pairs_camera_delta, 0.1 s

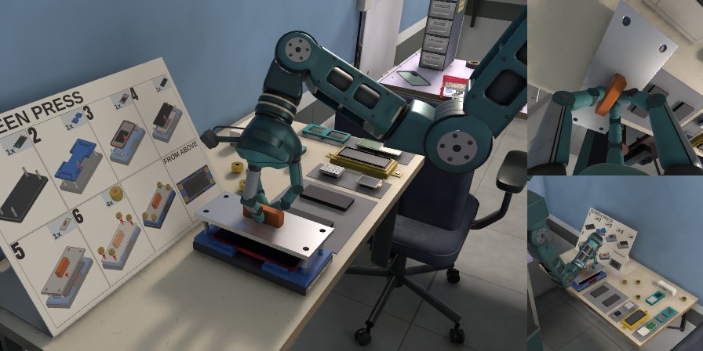R 5 53 843, -3 88 48, 52 -40 76, 13, tips 0 -24 152, 9 5 148, -9 5 148. Base. Camera 1392, 3 -87 -49

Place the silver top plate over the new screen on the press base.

position x=+0 y=+4 z=+2 rotation rx=+0.0 ry=-0.1 rz=+0.1 grip=-13 thumb thumb_x=+0 thumb_y=+25 thumb_z=-14 index index_x=-1 index_y=-13 index_z=-4 middle middle_x=+0 middle_y=-13 middle_z=-3 | base forward=+0 left=+0 turn_left=+0.0
